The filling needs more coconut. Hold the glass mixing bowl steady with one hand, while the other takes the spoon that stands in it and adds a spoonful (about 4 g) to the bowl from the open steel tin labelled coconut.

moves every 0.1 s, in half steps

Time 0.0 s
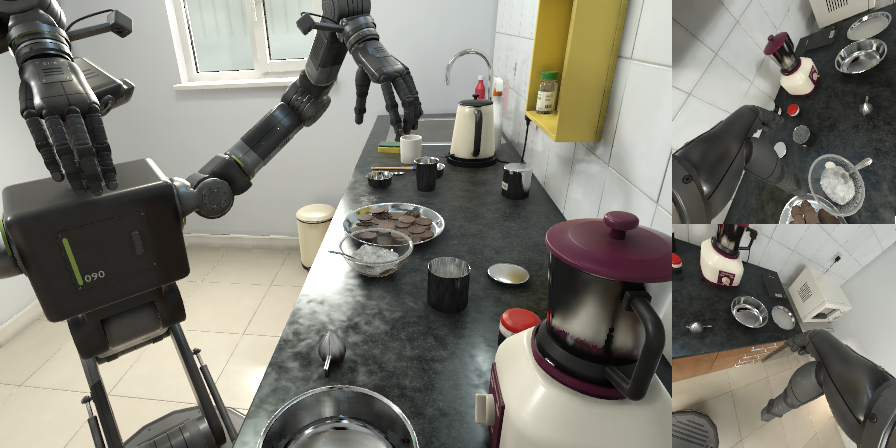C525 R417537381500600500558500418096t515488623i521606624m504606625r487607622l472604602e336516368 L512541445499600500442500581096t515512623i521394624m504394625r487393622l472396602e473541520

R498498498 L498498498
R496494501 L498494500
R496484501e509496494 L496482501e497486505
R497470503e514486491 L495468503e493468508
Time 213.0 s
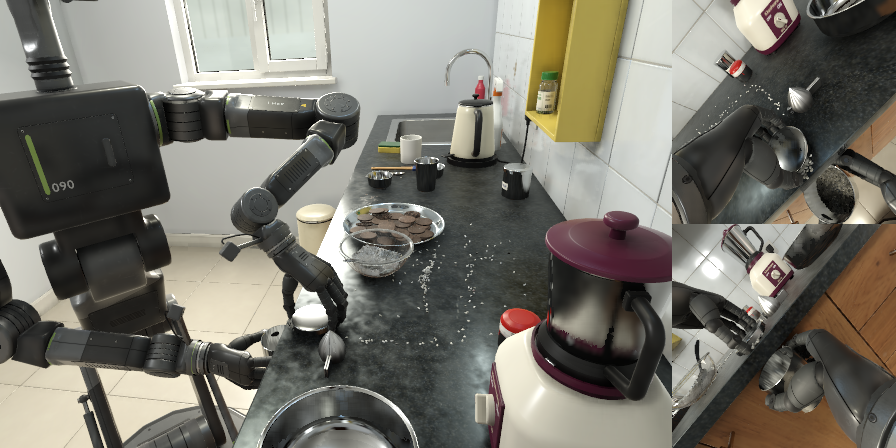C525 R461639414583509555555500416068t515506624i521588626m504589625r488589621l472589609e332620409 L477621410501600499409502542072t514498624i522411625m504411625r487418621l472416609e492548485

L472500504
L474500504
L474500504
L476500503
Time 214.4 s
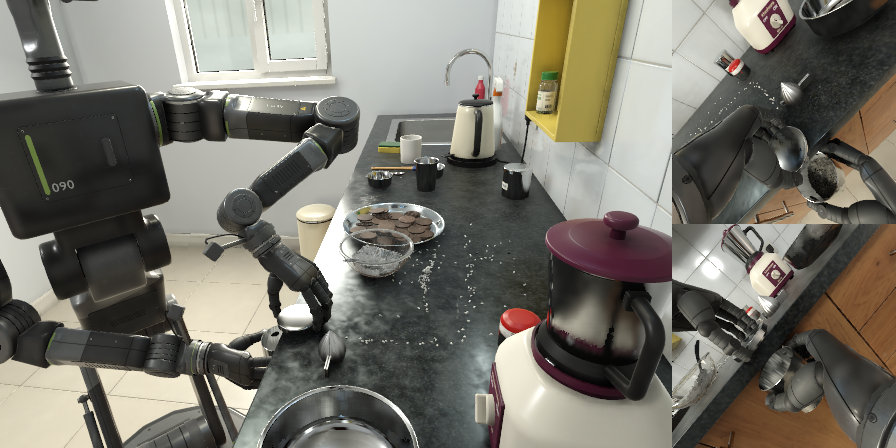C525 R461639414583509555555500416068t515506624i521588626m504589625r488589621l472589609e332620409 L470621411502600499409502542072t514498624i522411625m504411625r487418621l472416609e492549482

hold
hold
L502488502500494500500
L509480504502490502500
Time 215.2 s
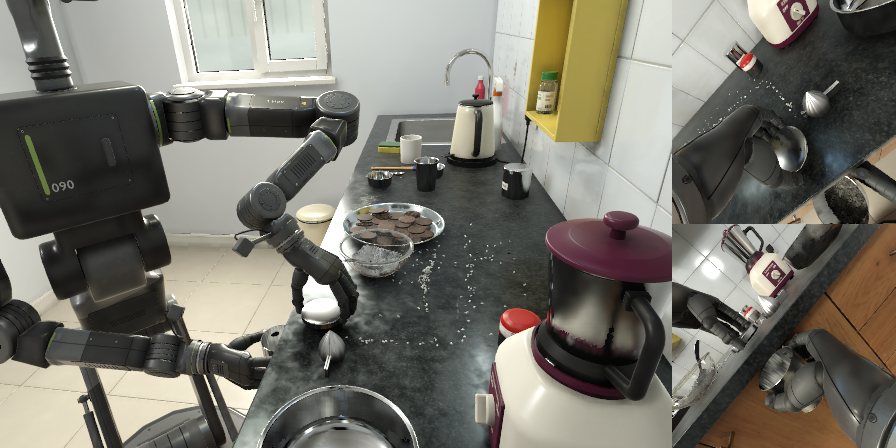C525 R461639414583509555555500416068t515506624i521588626m504589625r488589621l472589609e332620409 L484619411500600499405500532072t514498624i522411625m504411625r487418621l472416609e492547487

Rm500494500r499496500 L603498502500488500500
L602498506500488500500
L601496513498488500500
L599496521498488498500
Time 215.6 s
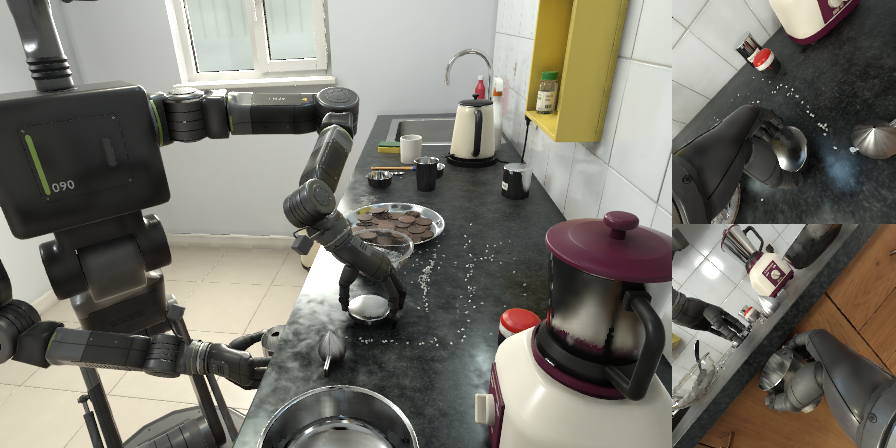C525 R461639414583509555555500416068t515506624i521588626m504589625r487589621l472589609e332620409 L506619413499600499403500524072t514498624i522411625m504411625r487418621l472416609e492545494

L599496530500488498500
L594496537500488500500
L591496543500488500500e496490529
L587498551500488500500e496492528
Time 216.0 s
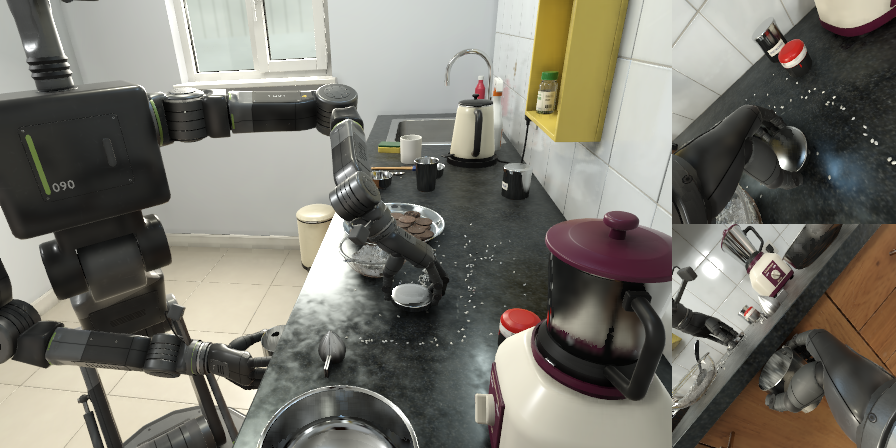C525 R461639414583509555555500416068t515506624i521588626m504589625r487589621l472589609e332620409 L526619422499600499401499515072t514498624i522411625m504411625r487418621l472416609e491544500

L584498555500488498500e494496530
L581498562500488498500e494498530
L580496564498488500500
L576496567498488500500
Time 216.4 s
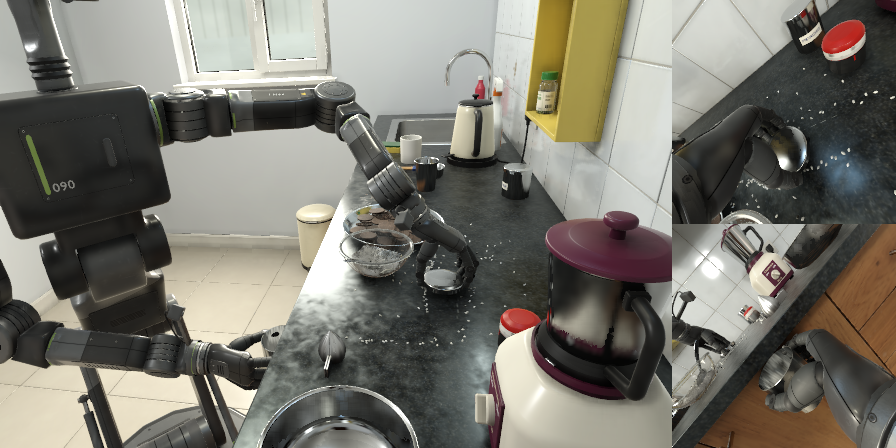C525 R461639414583509555555500416068t515506624i521588626m504589625r487589621l472589609e332620409 L544619435499600498400499507072t514498624i522411625m504411625r487418621l472416609e490543506

L577496569500488500500
L575498570500490500500
L573496570500492500500
L571496570
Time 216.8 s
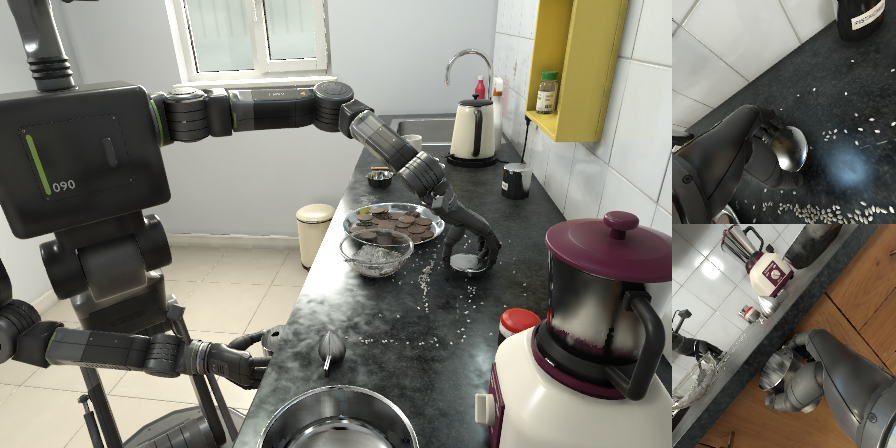C525 R461639414583509555555500416068t515506624i521588626m504589625r487589621l472589609e332620409 L560619450498600498400498500072t514498624i522411625m504411625r487418621l472416609e489544509

L573496570
L574496574
L571496572
L571496570
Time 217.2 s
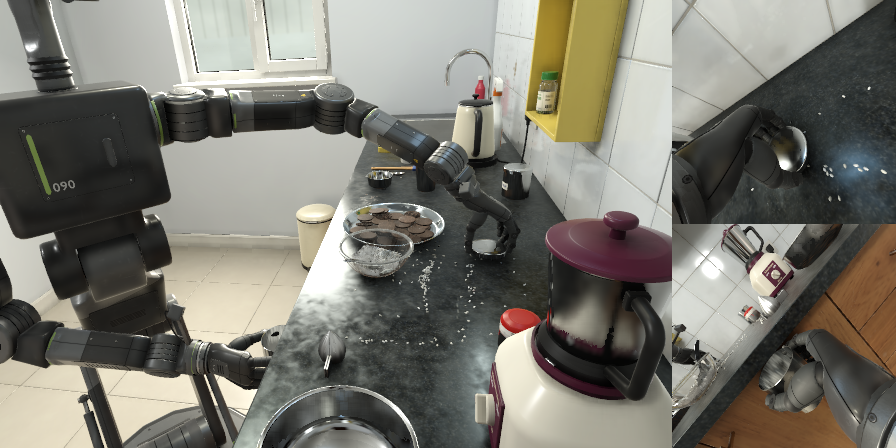C525 R461639414583509555555500416068t515506624i521588626m504589625r487589621l472589609e332620409 L575619465498600498400498500072t514498624i522411625m504411625r487418621l472416609e489545509

L562498560
L552496550
L527496529
L508496510
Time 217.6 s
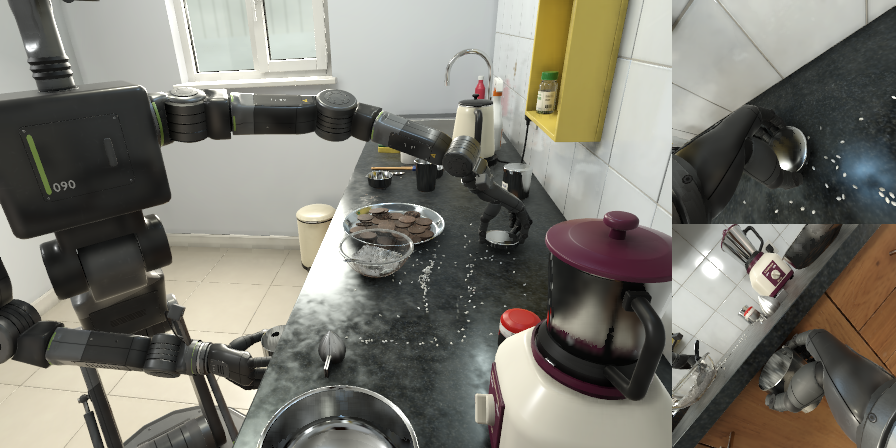C525 R461639414583509555555500416068t515506624i521588626m504589625r487589621l472589609e332620409 L585619474498600498400498500072t514498624i522411625m504411625r487418621l472416609e490548504

L498496498500500500500
hold
hold
hold
Rt500522499r501496500 L495504495500500498500
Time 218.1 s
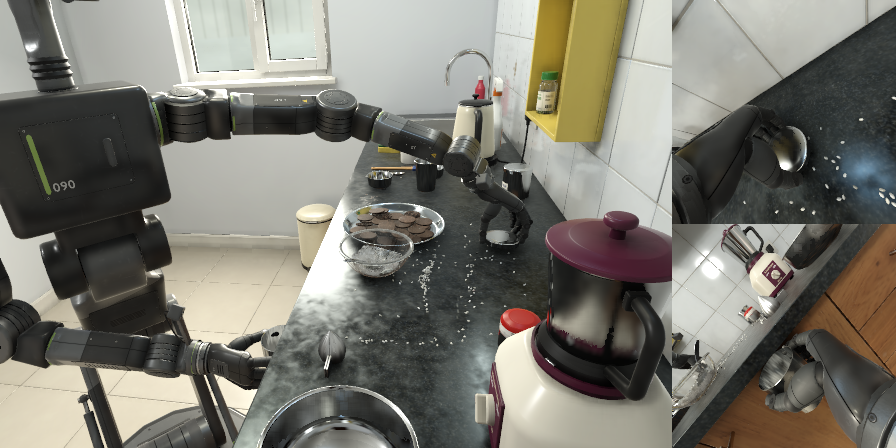C525 R461639414583509555555500416068t515506624i521588626m504589625r487589621l472589609e332620409 L585619474498600497400498500072t514498624i522411625m504411625r487418621l472416609e490548503

L488508490
L473506479
L456500467e497480523
L438496450e496476528
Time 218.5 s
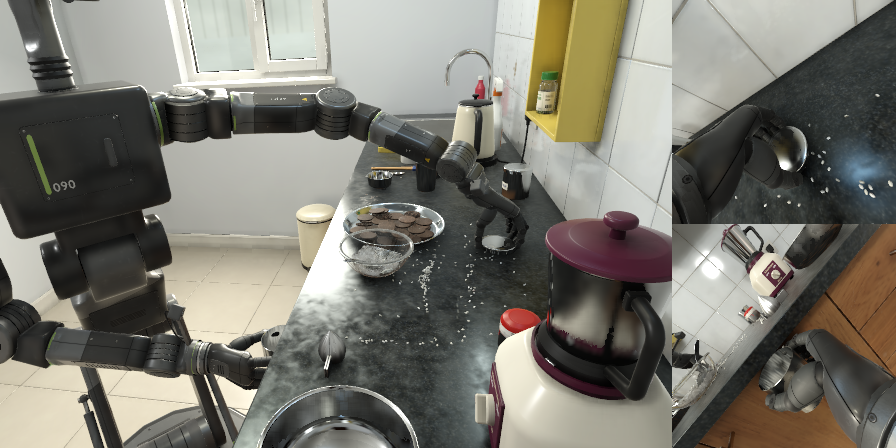C525 R461639414583509555555500416068t515506625i521588626m504589625r488589621l472589609e332620408 L580620470499600497400499500072t514498624i522411625m504411625r487418621l472416609e490546506

L428496444e494484528
L425498439
L426498441
L425498439500500500500
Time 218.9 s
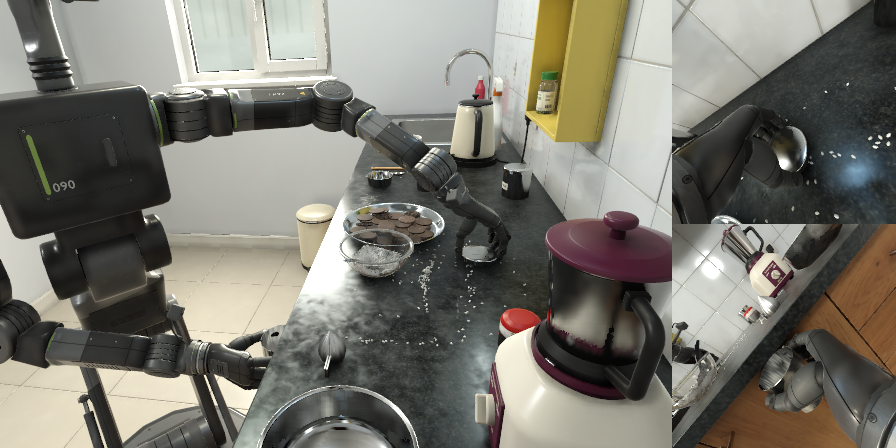C525 R461639414583509555555500416068t515506625i521588626m504589625r488589621l472589609e332620409 L565620458499600497400499500072t514498624i522411625m504411625r487418621l472416609e488543512

L427498440
L437498448
L453496461
L475490481
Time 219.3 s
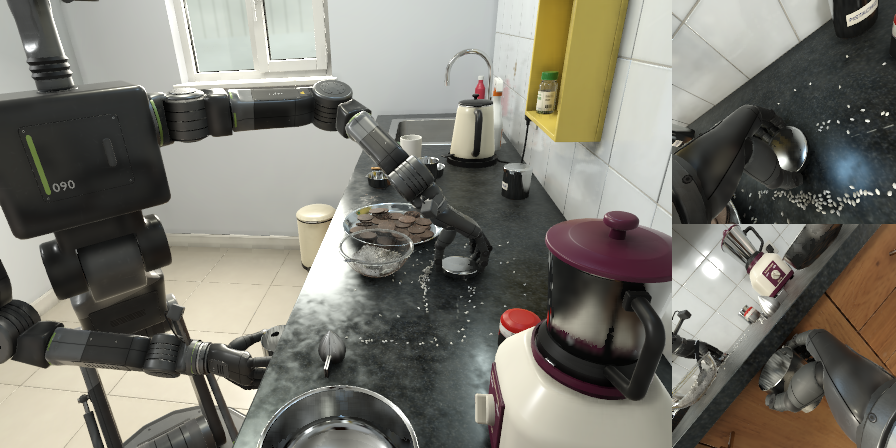C525 R461639414583509555555500416068t515506625i521588626m504589625r488589621l472589609e332620409 L554620448500600497400500500072t514498624i522411625m504411625r487418621l472416609e488543511

L495486503
L513488530
L525494550502500500500
L533496568
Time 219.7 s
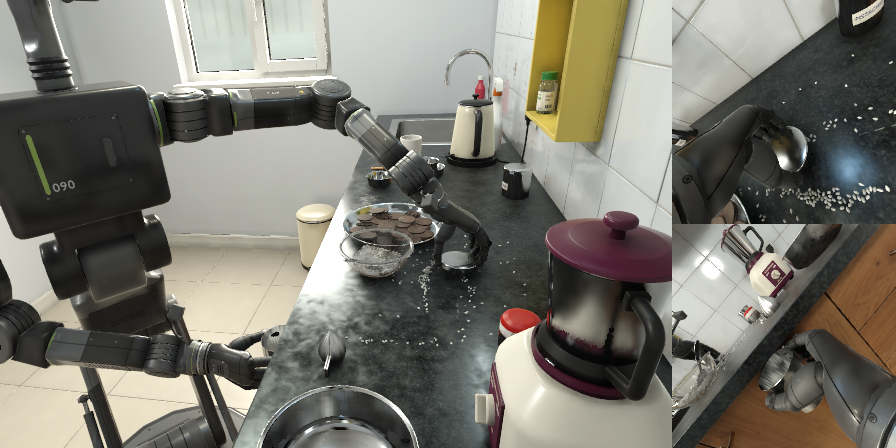C525 R461639414583509555555500416068t515506625i521588626m504589625r488589621l472589609e332620409 L555619452500600498400500500072t514498624i522411625m504411625r487418621l472416609e487543514

L538496578502500498500
L541496583
L542498581502500498500
L539498573502500498500
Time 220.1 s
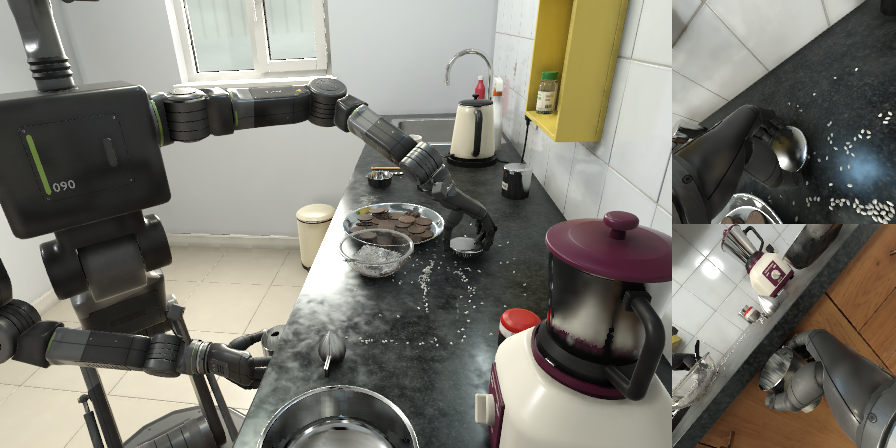C525 R461639414583509555555500416068t515506625i521588626m504589625r488589621l472589609e332620409 L563618469501600499400501500072t514498624i522411625m504411625r487418621l472416609e485543521

L529498559502500498500
L516496533502500498500
hold
hold
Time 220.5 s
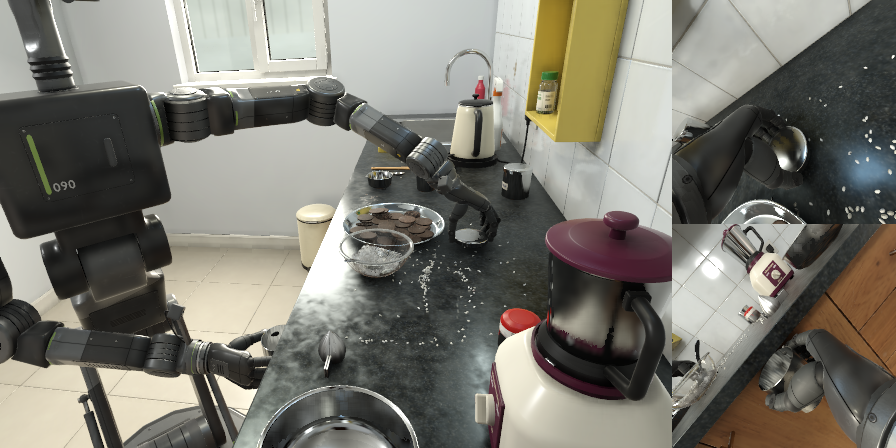C525 R461639414583509555555500416068t515506625i521588626m504589625r488589621l472589609e332620409 L568619477502600500400502500072t514498624i522411625m504411625r487418621l472416609e483543523

hold
hold
hold
L499498496
hold
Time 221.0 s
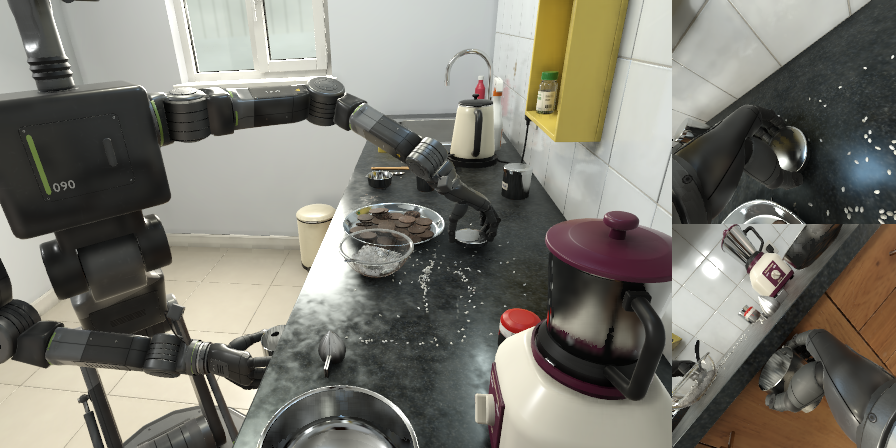C525 R461639414583509555555500416068t515506625i521588626m504589625r488589621l472589609e332620409 L568618477502600500400502500072t514498624i522411625m504411625r487418621l472416609e484543523

hold
hold
L502498518498496500500
L506498538498492502500
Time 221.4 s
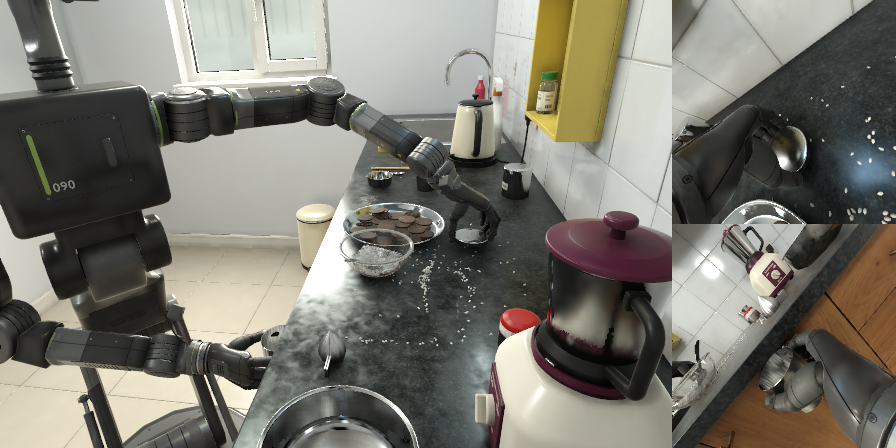C525 R461639414583509555555500416068t515506625i521588626m504589625r488589621l472589609e332620409 L568619479502600499400501498072t514498624i522411625m504411625r487418621l472416609e483543523

L508498547497492503500
L506498544
L502504526498498500500
L496508501
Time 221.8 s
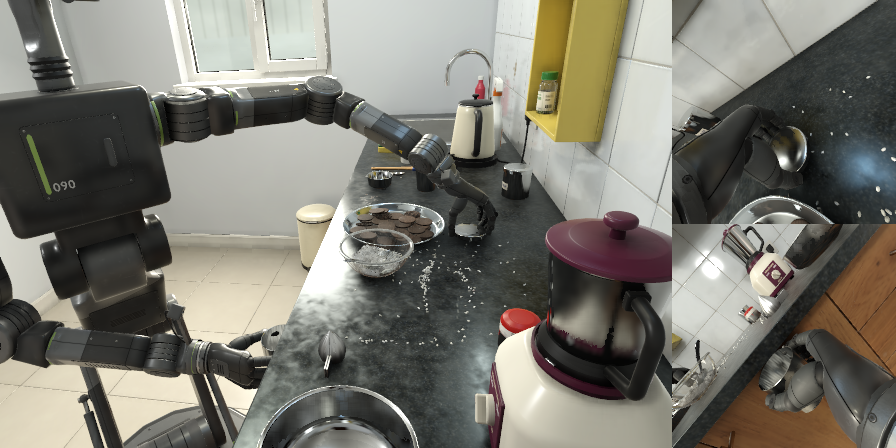C525 R461638414583509555555500416068t515506625i521588626m504589625r488589621l472589609e332620409 L569620486500600497400500495072t514498624i522411625m504411625r487418621l472416609e482542526

L487506480
L480500464
L468496446
L458496431
